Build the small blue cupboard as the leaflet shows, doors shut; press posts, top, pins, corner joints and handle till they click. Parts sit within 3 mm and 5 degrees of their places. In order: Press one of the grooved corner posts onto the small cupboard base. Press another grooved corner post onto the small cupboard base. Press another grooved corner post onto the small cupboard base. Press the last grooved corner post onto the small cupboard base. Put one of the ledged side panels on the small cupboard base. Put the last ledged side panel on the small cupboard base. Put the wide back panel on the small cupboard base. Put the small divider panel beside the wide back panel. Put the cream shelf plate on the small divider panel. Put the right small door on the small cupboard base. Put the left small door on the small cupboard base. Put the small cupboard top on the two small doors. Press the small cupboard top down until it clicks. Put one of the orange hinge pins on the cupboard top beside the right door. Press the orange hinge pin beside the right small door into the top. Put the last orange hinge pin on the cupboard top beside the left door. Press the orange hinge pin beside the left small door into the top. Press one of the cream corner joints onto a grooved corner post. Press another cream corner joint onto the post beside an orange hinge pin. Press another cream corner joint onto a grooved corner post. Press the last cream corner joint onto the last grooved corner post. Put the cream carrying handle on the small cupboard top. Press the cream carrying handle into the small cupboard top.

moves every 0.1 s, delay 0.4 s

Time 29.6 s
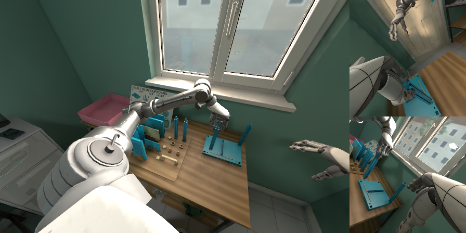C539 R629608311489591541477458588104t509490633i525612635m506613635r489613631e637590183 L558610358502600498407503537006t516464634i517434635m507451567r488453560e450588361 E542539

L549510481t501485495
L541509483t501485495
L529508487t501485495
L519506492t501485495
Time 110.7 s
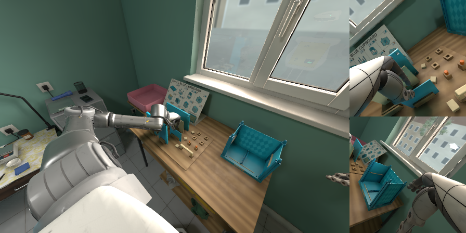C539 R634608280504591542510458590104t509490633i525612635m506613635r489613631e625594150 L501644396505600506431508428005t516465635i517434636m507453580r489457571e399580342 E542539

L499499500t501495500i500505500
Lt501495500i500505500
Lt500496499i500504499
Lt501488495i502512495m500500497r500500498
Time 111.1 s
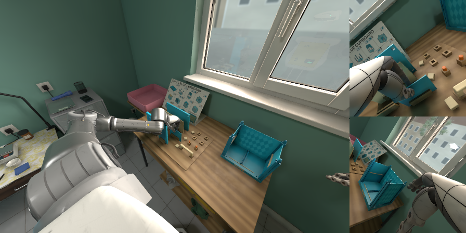C539 R634608280504591542510458590104t509490633i525612635m506613635r489613631e625594150 L501650396505600506431508428000t517460635i517438636m507453580r489457571e400584341 E542539

Lt502480491i504519491r500500497
L500498499t502478490i504521490m500500496r500500497
L500491499t502479491m500500497r500500497
L500484499t503479491m500500497r500500497
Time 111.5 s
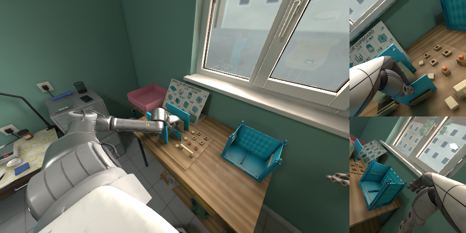C539 R634608280504591542510458590104t509490633i525612635m506613635r489613631e625594150 L501650396505600506431508428000t517457635i517441636m507453580r489457571e400584341 E542539

L500476499t502479491m500500497r500500497
L500471498t503479491m500500497r500499497
L500468498500502500500t503479491m500500497r500499497
L502467498500506500500t503479491m500500497r500499497
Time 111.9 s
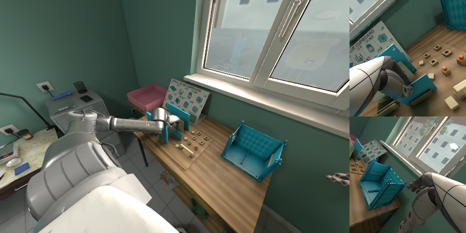C539 R634608280504591542510458590104t509490633i525612635m506613635r489613631e625594150 L501649396505600506431508428000t518456634i520443635m507453576r489457568e400583341 E542539

L509464496500512500500t503479491m500500497
L517460493500517500500t503479491m500499497r500499498
L525458489499519500500t503479491
L532458486499519500500t503479491m500499499r500498499
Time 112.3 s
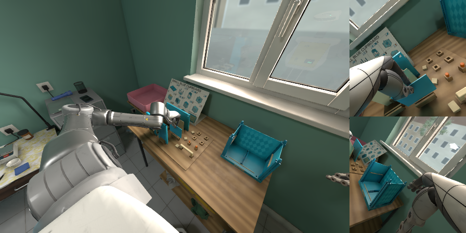C539 R634608280504591542510458590104t509490633i525612635m506613635r489613631e625594150 L501638396506600506430508429000t518456634i519443635m507453572r489456563e398575343 E542539

L538460484500517500500t503479491
L541462483500516500500t503479491
L543465482499516500500
L545467482499515500500
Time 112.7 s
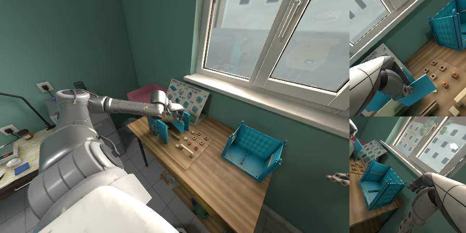C539 R634608280505591542510458590104t509490633i525612635m506613635r489613631e625594150 L507623393506600505417508445000t518456634i519443635m507452568r489455561e400561347 E542539

L546469481500514500500
L547472480500514500500
L548474480500514499500
L549477479500514499500
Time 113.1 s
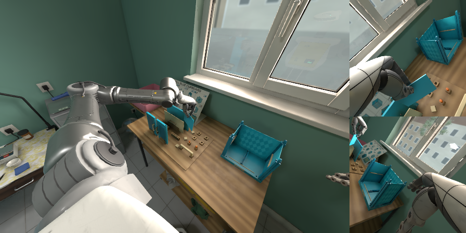C539 R634608280505591542510458590104t509490633i525612635m506613635r489613631e625594150 L524608387507600503406507466000t518456634i519443635m507452568r489453560e411558355 E542539

L549480479500514499500
L551483479500514500500
L552486479500514500500
L552490478500514499500e558500506
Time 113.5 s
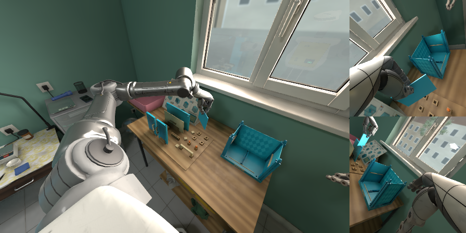C539 R634608280505591542510458590104t509490633i525612635m506613635r489613631e625594150 L543597379507600501401507485000t518456634i519443635m507452568r489453560e428561363 E542539

L552495478500515499500
L551499479500515499500
L551506479500516499500
L550512479500516499500
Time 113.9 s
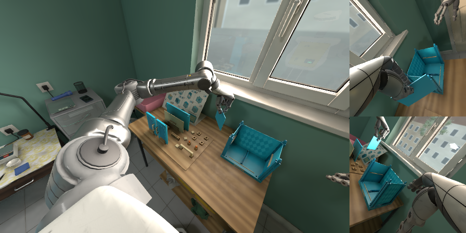C539 R634608280505591542510458590104t509490633i525612635m506613635r489613631e624594150 L564590371507600500400507505000t518456634i519443635m507452568r489453560e451563368 E542539

L548520480500517499500
L545526482501518499500
L538534485501519499500
L531541487500519499500
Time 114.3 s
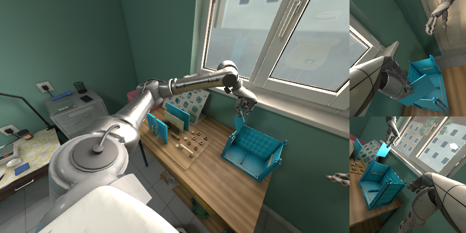C539 R634608280504591542510458590104t509490633i525612635m506613635r489613631e624594150 L586590363507600498404507527000t518456634i519443635m507452568r489453560e474563368 E542539

L521547492500518499500
L512550495500516499500
L504553498501510499500
L500553499e510523487
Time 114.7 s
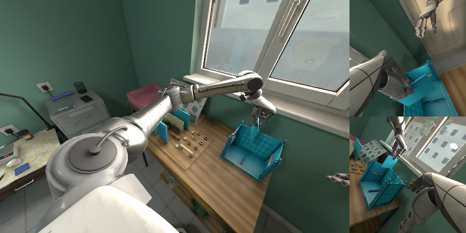C539 R633608279504591542510458590104t509490633i525612635m506613635r489613631e624594150 L605600355506600496414507551000t518456634i519443635m507452568r489453560e496567362 E542539

L498548500e505520490
L498538500
L498526500
L498516500
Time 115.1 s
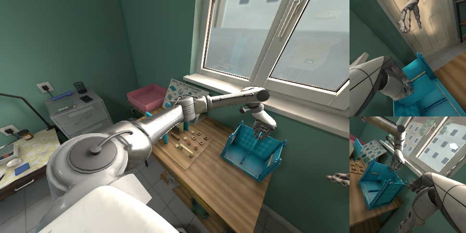C539 R633608280504591542510458590104t509490633i525612635m506613635r489613631e624594150 L611621353505600494428508569000t518456634i519443635m507452568r489453560e508576354 E542539

L498509500
L499506499
L499503499
hold
